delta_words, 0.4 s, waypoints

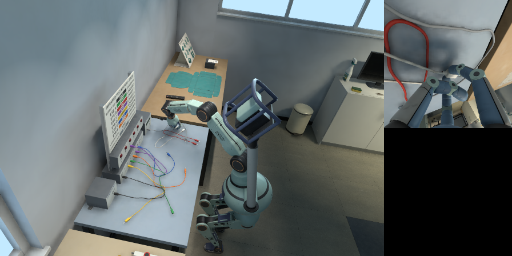R -7 1214 1559, 27 92 30, 59 -40 70, 19, tips 0 27 106, 13 2 144, -12 3 144. Base. Camera 1236, 6 61 79, 100 -10 0

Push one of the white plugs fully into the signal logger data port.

R left 26 up 118 near 55 tipnear 8 ccw 25 tipleft 1 close 15t500500500i486499493m515499493 B500500500
